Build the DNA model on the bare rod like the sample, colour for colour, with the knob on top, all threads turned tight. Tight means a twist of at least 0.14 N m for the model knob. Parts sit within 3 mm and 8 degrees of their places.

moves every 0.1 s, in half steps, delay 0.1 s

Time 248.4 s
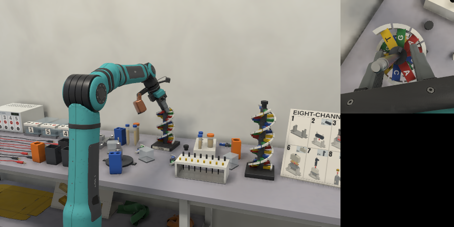C515 R493597642542588521546500411040

R488474491
R477450485
R468428481
R457404476
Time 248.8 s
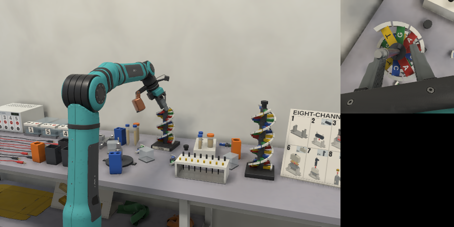C515 R492594641542588521546499411040

R454394473502502501500
R458392472504506501500
R470400473507514504500
R497414474513530506500
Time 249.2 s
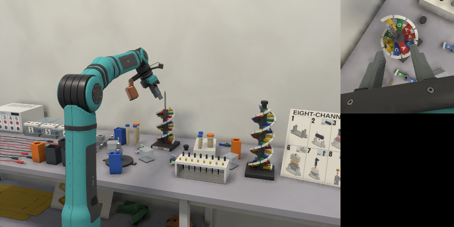C515 R484577637542588522545500411040

R523432477520548510497
R553456481527568514500
R571474484533580515500
R583492485535586516500
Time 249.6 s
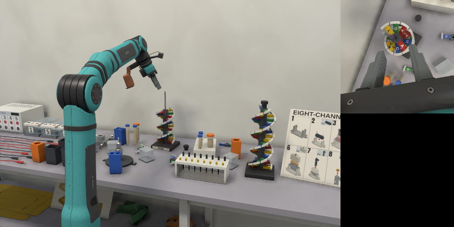C515 R486564633542588520521512403037

R587502484533590515500
R587516484531590517500
R587526484531592517500
R588534482529592516500
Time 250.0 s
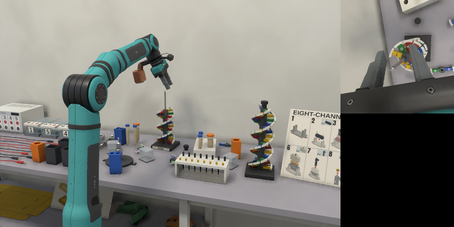C515 R501564631543589515467531411037

R586542480527592516500
R585548478524592517500
R583552477524592517500
R584554475524594517500
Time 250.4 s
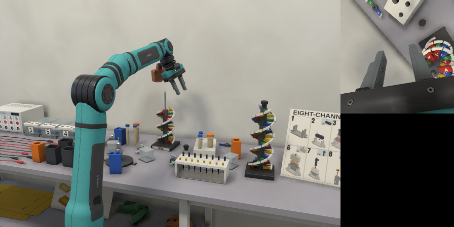C515 R516571628540592506423537449037

R582558475524594517500
R580562474524594519500
R578564474522592518500
R580568474520592518500
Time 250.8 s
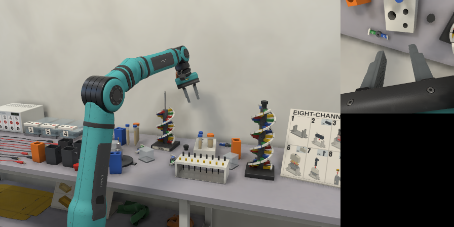C515 R530582624531595500405531505037

R579570476519594515500
R580572480519594515500
R580574487516594517500
R582576495514594518500
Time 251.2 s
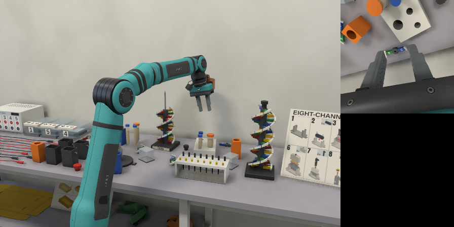C515 R544594620519598497421517560037

R583580506511596520500
R586584517509596519500
R588588528509594521500
R588592543508592523500
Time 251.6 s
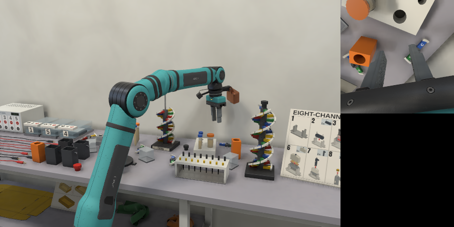C515 R559609621506600498467504594037

R587594553506588522500
R578586557504578522500
R564574553504562518500
R545552541503542513500
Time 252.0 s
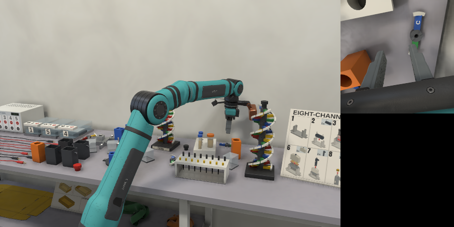C515 R575625629492600503520499598037

R528532528502526509500
R512514516
hold
hold
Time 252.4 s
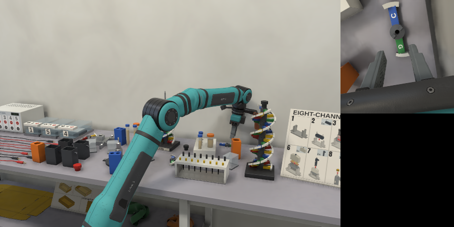C515 R582633635485599506540500592037

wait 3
R496496501
hold
R496496501
hold
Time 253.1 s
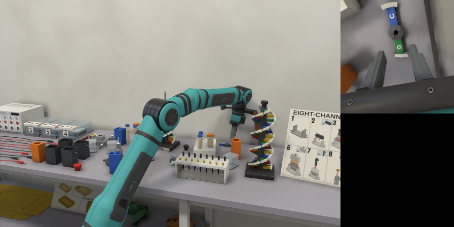C515 R582633635486599506540500592037

hold
R498506499
R498514499
R498530501
R498542501
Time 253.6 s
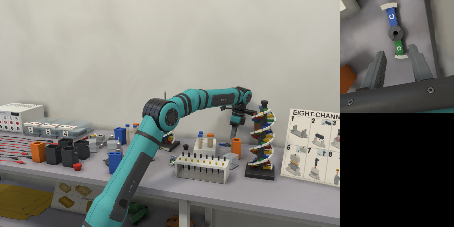C515 R582636636486599506540500592037

R498548499
R498546499
R499534498
R498522499
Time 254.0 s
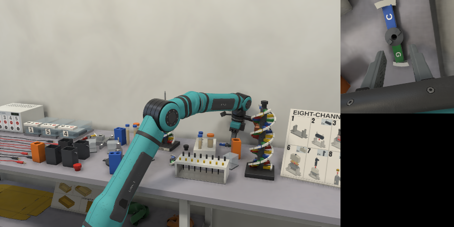C515 R582643636485599506540500592037

R498510499
hold
hold
hold
